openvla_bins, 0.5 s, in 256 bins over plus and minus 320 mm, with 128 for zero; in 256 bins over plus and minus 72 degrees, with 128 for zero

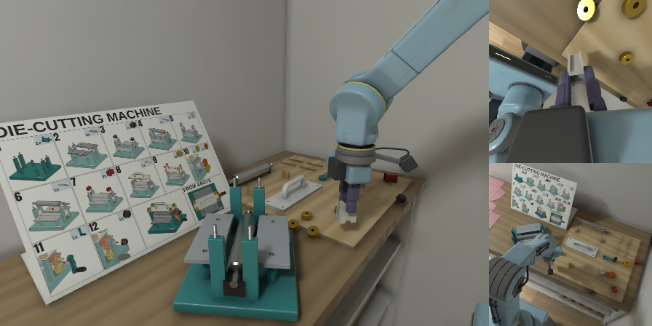R 201 80 529, 3 95 32, -12 -31 94, 19. Base. Camera 336, -3 -95 -32

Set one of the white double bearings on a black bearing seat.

90 113 94 129 138 132 45 128 128 128
